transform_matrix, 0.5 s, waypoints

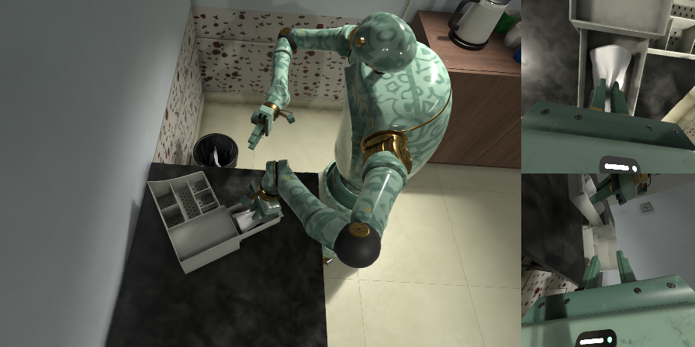R 480 80 889, 40 91 -14, 6 12 99, 30. L 458 315 841, 26 12 -96, 41 -91 -1, 10. Camera 479 744 1795, -3 -52 -86, -100 -4 6
right matrix: -0.917 0.058 0.395 0.480 0.399 0.122 0.909 0.080 0.004 0.991 -0.135 0.889; gripper: 0.030
left matrix: 0.876 0.408 0.257 0.458 0.390 -0.913 0.123 0.315 0.284 -0.008 -0.959 0.841; gripper: 0.010

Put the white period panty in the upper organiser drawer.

right matrix: -0.917 0.058 0.395 0.480 0.399 0.122 0.909 0.080 0.005 0.991 -0.135 0.888; gripper: 0.031
left matrix: 0.877 0.408 0.255 0.454 0.390 -0.913 0.121 0.313 0.283 -0.007 -0.959 0.834; gripper: 0.005
